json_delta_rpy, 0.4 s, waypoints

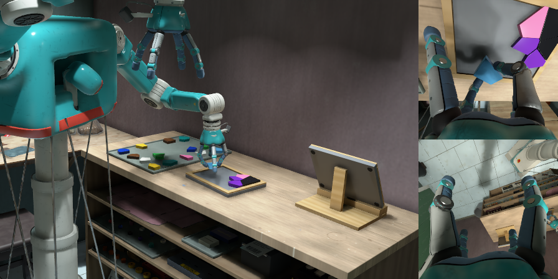R 522 -294 504, 0 0 -100, 0 100 0, 126, tips 0 -73 123, 72 0 123, 0 72 123, -72 0 123. L 384 391 68, 7 2 -100, 90 44 7, 30, tips 0 21 123, 89 0 115, 0 -23 123, -83 0 118. Base. Camera 985 -1274 676, -33 90 -28, 93 36 5

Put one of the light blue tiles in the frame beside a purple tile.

{"right": {"position": {"x": 0.1, "y": 0.0, "z": -0.2}}, "left": {"position": {"x": 74.2, "y": -58.3, "z": -8.9}, "rotation": {"roll": 3.2, "pitch": 0.7, "yaw": -36.1}, "grip": 0.12, "thumb": {"thumb_x": 0.0, "thumb_y": -4.4, "thumb_z": -1.5}, "index": {"index_x": 0.0, "index_y": 0.0, "index_z": 0.2}, "middle": {"middle_x": 0.0, "middle_y": 7.1, "middle_z": -2.5}, "ring": {"ring_x": 0.3, "ring_y": 0.0, "ring_z": 0.2}}, "base": {"forward": 0.0, "left": 0.1, "turn_left": 0.0}}
